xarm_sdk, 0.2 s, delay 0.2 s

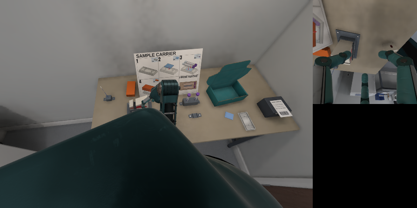R 186 377 922, -37 6 -93, -56 -81 17, 77, tips 0 -47 152, 41 23 152, -41 23 152. Base. Head 64 60. Camera 60 61 1538, 22 45 -87, 90 -44 0
arm.set_servo_cartesian([186.2, 377.0, 922.2, 169.7, 19.6, -38.3])
arm.set_gripper_position(444)
arm.move_thumb(0.0, -46.9, 152.3)
arm.move_index(40.7, 23.5, 152.5)
arm.move_middle(-40.6, 23.4, 152.2)
base.move(0.0, 0.0, 0.0)
head.move(64.0, 60.0)

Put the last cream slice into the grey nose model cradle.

arm.set_servo_cartesian([138.7, 306.5, 897.8, 172.1, 15.7, -28.0])
arm.set_gripper_position(447)
arm.move_thumb(0.0, -47.1, 152.3)
arm.move_index(40.9, 23.7, 152.5)
arm.move_middle(-41.1, 23.3, 152.3)
base.move(0.1, 0.0, 0.0)
